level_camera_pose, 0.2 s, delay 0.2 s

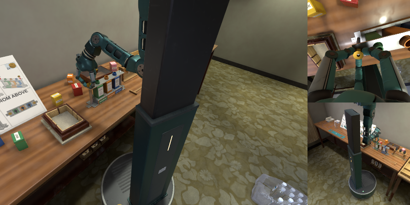R -284 494 751, 0 100 0, 98 0 21, 22, tips 0 -20 153, 16 9 151, -17 10 152. Base. Camera 634, 7 61 79, 99 -12 0
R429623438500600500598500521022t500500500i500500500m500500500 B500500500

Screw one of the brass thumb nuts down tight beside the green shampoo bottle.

R429623438499600500600501493024t500499500i501501500m499500500
